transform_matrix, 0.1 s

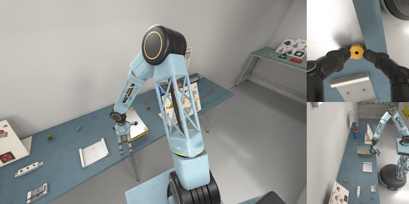R 547 162 122, 0 1 -100, -98 20 0, 21, tips 0 -25 175, 30 120 161, 0 19 177, -30 121 160. Base. Camera 17 170 927, 68 -30 -68, -40 -92 0
matrix: -0.200 -0.980 0.001 0.547 -0.980 0.200 0.006 0.162 -0.007 0.000 -1.000 0.122; gripper: 0.021; thumb: 0.000 -0.025 0.175; index: 0.030 0.120 0.161; middle: 0.000 0.019 0.177; ring: -0.030 0.121 0.160
base: 0.000 0.000 0.000

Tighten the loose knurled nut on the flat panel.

matrix: -0.515 -0.857 0.003 0.547 -0.857 0.515 0.006 0.162 -0.007 0.000 -1.000 0.123; gripper: 0.006; thumb: 0.000 -0.014 0.172; index: 0.030 0.112 0.167; middle: 0.000 0.008 0.172; ring: -0.030 0.113 0.166
